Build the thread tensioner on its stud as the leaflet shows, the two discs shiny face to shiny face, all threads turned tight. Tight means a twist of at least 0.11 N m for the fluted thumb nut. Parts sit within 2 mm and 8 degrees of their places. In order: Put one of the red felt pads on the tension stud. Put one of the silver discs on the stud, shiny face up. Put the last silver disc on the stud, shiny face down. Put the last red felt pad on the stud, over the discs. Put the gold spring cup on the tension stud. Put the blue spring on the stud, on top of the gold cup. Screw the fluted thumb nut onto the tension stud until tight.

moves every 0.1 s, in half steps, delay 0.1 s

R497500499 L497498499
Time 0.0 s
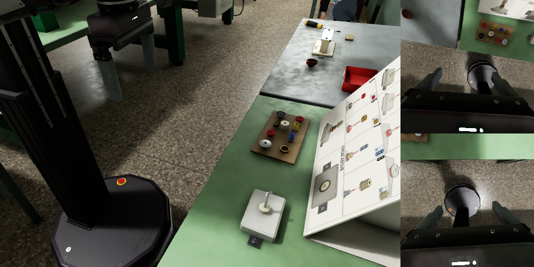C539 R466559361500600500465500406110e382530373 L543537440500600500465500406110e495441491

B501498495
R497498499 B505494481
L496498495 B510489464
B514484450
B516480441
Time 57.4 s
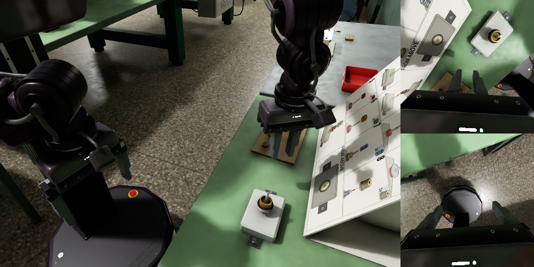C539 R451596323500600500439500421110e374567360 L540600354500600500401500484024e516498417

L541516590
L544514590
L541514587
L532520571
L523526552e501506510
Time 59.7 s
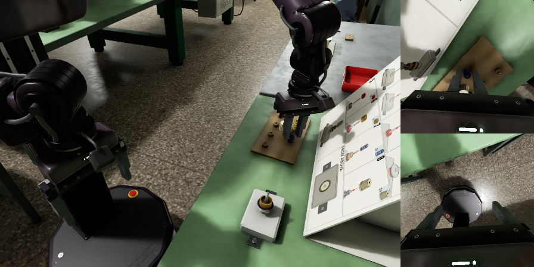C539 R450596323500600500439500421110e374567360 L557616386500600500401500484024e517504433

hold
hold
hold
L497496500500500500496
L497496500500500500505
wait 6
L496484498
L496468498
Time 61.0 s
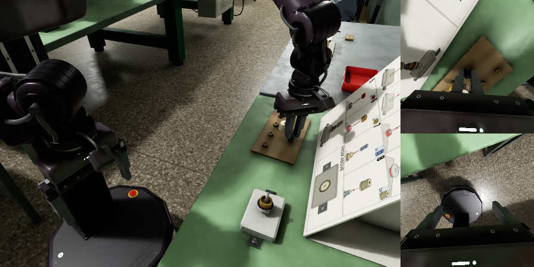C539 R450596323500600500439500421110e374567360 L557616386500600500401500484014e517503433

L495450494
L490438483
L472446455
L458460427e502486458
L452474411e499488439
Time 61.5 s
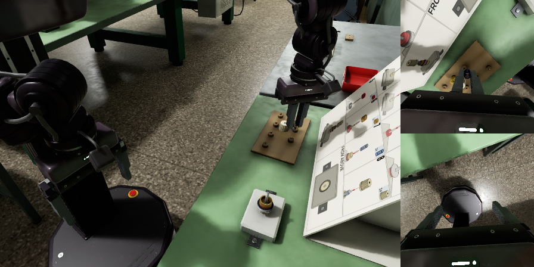C539 R450596323500600500439500421110e374567360 L554604381500600500401500484014e518498435

L452482409
L452484411
L452486411
L450486410
L450484410
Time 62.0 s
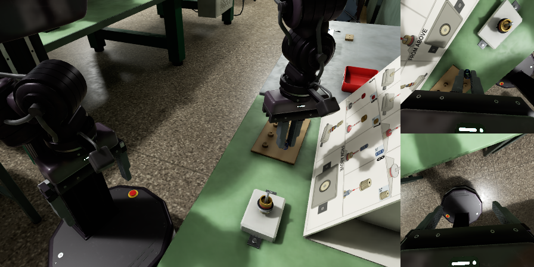C539 R450596323500600500439500421110e374568360 L541598356500600500401500484014e517497418

L453484413
L456488416e468502421
L462496432
L471504450499500499500
L484512474
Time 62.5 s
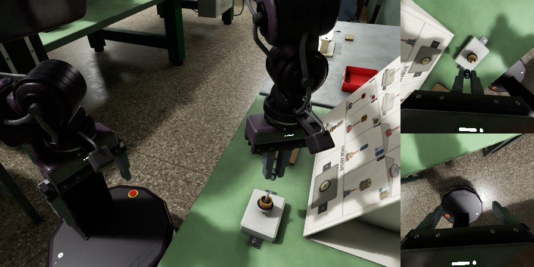C539 R450596323500600500439500421110e374568360 L530596333500600501401500484014e510498398

L493514493
L499508501
hold
hold
hold
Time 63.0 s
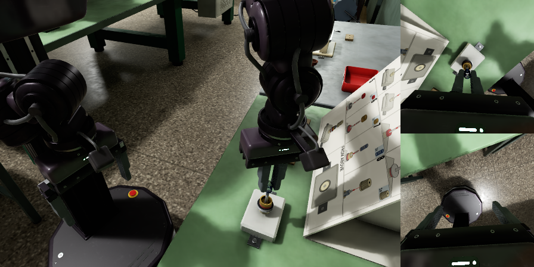C539 R450596323500600500439500421110e374568360 L528598329500600500401500484014e508500394

L499502501
L499506501
L497508503
L497510503
L499516501
L499522501
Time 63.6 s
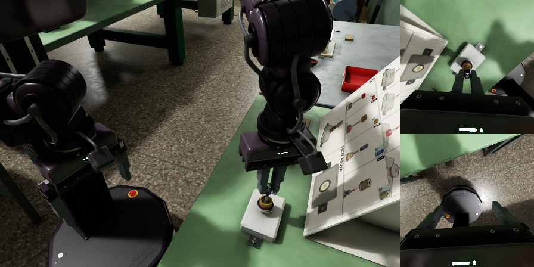C539 R450596323500600500439500421110e374568360 L528601329500600500401500484014e507501394

L497522503
L497518503
L499514501
L499512501
L499508501
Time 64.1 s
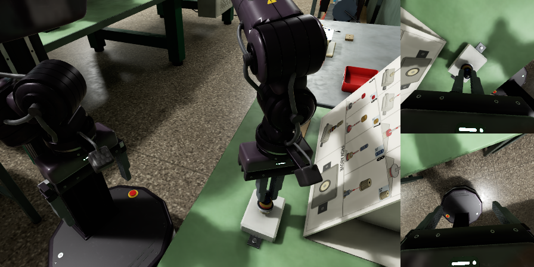C539 R450596323500600500439500421110e374568360 L528606329500600500401500484014e506505393

hold
hold
hold
L497496503500500500510
L497498503500500500508
hold
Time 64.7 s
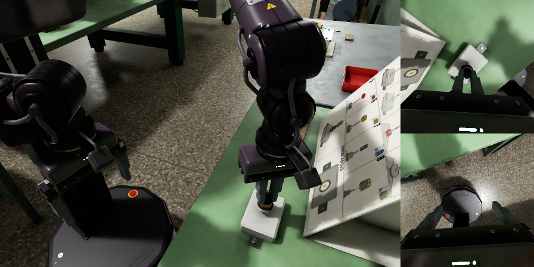C539 R450596323500600500439500421110e374568360 L528607329500600500401500484014e506505393

hold
hold
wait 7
L499482501500496500514
L500464506500492500500
L503452516500492500500
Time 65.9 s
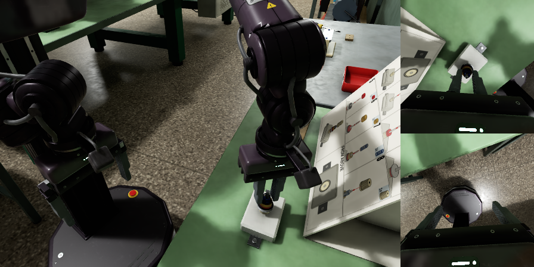C539 R450596323500600500439500421110e374568360 L528606329500600500402500483022e506505393

L508450533500492500500
L520470560500490500500e529474555
L530494584500490500500
L534508591500490500500
L535512592500490500500
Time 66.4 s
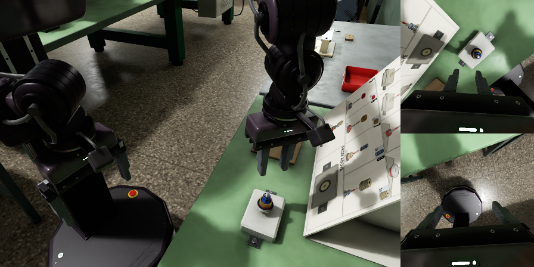C539 R450596323500600500439500421110e374567360 L532598341500600500403500474036e514498407

L532512592500492500500
L532512592500492500500
L532512592500490500500e507498567
L531512591500490500500e504498561
L533510589500492500500e500498559
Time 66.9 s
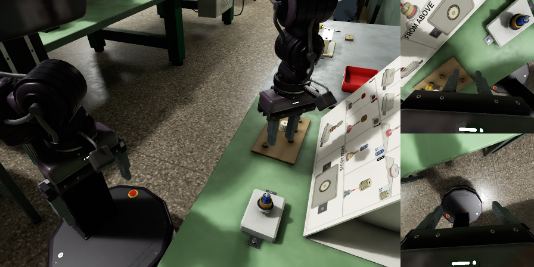C539 R450596323500600500439500421110e374567360 L542602367500600500406500465036e518498429

L534510591500492500500
L534510591500490500500
L530514589503490500500
L525518572501490499500
L519524553500490500500
